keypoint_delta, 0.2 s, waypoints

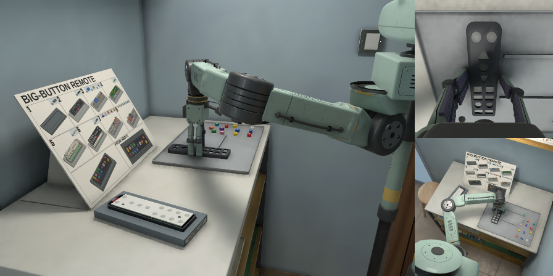R -28 392 1004, 1 100 -1, 26 1 97, 66. Camera 419, 0 34 94, 100 0 0

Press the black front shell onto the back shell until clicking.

R500501500
